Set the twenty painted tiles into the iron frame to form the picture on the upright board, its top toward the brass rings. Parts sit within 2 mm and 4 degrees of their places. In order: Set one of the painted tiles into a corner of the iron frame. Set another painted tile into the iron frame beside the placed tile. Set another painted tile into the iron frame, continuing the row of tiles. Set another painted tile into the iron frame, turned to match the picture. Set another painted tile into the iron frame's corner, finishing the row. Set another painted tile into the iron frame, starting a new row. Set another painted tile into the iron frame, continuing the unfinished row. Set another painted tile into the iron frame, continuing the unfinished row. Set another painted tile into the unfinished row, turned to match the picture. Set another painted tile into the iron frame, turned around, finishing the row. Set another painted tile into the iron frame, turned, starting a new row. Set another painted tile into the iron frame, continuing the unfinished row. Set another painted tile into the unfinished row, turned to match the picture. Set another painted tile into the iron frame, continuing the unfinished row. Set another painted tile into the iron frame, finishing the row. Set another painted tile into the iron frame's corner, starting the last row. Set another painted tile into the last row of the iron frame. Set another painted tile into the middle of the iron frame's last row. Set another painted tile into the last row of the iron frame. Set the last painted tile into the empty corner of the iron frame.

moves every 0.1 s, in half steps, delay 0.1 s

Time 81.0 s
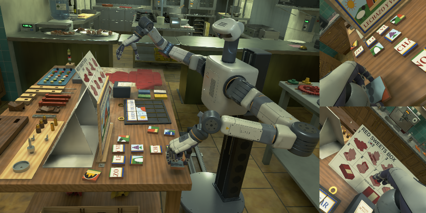C525 R457598620500600500403500475096t515488623i521606624m504606625r487607622l472604602e516597685 L528654451501600500600499499031t515485624i515422626m507457567r490460560l479460554e634613437

L466484603499530496500t501493499i501508499
L463494606499530497500t500492499i500508499m500499498
L462498608501530498500t500488499i500512499r499499499
L463500606501530496500t501482497i501516497m500499499e404446491
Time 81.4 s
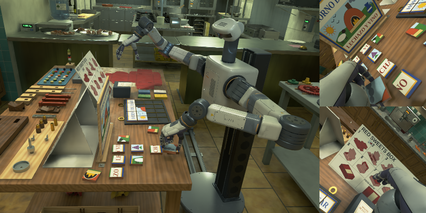C525 R457598620500600500403500475096t515488623i521606624m504606625r487607622l472604602e516597685 L521651471503600499597497478032t515486624i515422626m507456564r490459557l479459552e620604432

L462500608501530498500i502517497m500499499r500499499l500499499e396440499
L462498608499528497500t501484498i502516497r500499499e394440505
L464498608499528497500t501485498i502515498e388446516
L465498606499530497500t501486498i501514498r500499499e385452527
